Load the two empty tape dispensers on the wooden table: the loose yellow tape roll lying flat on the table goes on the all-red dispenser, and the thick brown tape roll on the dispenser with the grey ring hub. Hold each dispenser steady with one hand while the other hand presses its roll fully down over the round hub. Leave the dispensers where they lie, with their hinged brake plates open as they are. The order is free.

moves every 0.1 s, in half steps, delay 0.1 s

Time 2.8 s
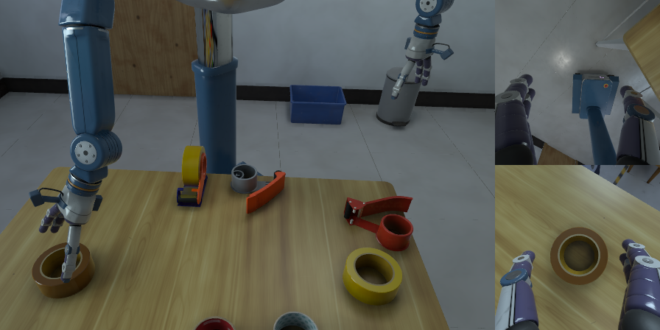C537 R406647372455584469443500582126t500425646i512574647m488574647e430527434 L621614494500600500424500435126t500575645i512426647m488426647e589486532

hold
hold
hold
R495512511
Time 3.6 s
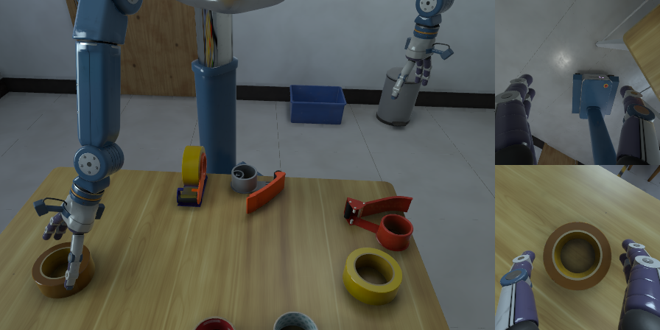C537 R405654372455584470443499582126t500425646i512574647m488574647e436533433 L621614494500600500424500435126t500575645i512426647m488426647e589486532

R501528512
R500514513
hold
hold
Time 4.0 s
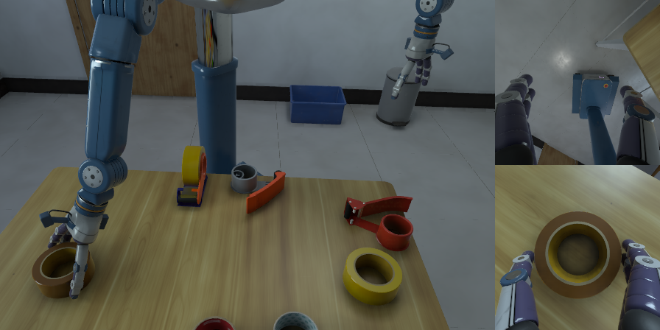C537 R405661372455584470443499582126t500425646i512574647m488574647e442541432 L621614494500600500424500435126t500575645i512426647m488426647e589486532

hold
hold
Rt500505500i500494500m500494500 L486510502502510505500t500495500i500506500m500506500
Rt500512500i500488500m500488500 L471522499503520513500t500488500i500512500m500512500
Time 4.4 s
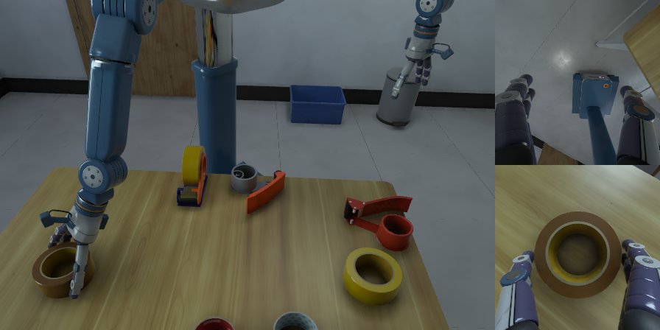C537 R405661372455584470443499582126t500425646i512574647m488574647e442541432 L621614494500600500424500435126t500575645i512426647m488426647e589486532

L462530499501526516500t500488500i500512500m500512500
Rt500510499i500489499m500489499 L459532497500528518500t500490500i500511500m500511500
Rt500507500i500501500m500496500 L454536497499530520500t500493500i500511500m500511500
Rt500501502i500497501 L446538495497534523500t500494500i500511500m500511500
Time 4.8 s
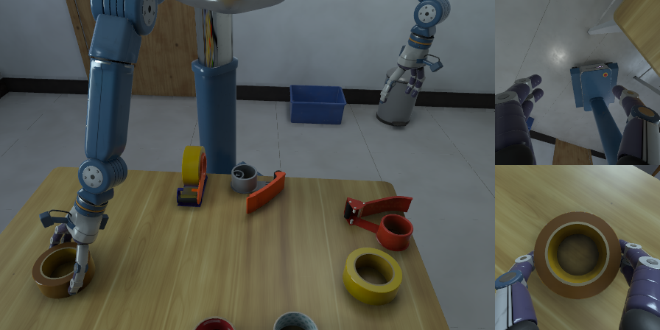C537 R405661372455584470443499582109t500436645i512562646m488562646e442541432 L613621493488599503414491450104t500562646i512440647m488440647e589491528

Rt500511504i500490502m500491502 L445536493495534524500t500494500i500511500m500511500
Rt500521504i500479503m500481503 L445536490492534525500t500494500i500511500m500511500
Rt500524503i500479502m500480503 L443534489489532526500t500493500i500511500m500511500
R498488513t500527501i500477501m500478501 L439532487487534527500t500492500i500511500m500511500
